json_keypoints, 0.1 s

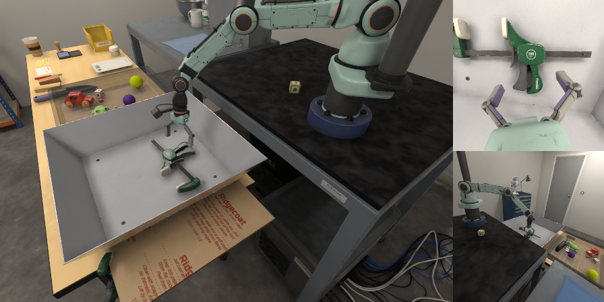R 498 56 62, 9 22 -97, 93 -37 0, 92. Camera 214 648 581, 14 -73 -67, -98 -19 -1
{"arm": {"points": [487.2, 29.1, 178.7, 446.6, 76.6, 62.0, 550.2, 35.2, 62.4]}}

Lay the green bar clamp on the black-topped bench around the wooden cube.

{"arm": {"points": [487.8, 36.4, 144.7, 447.3, 83.9, 28.0, 550.9, 42.3, 28.5]}}
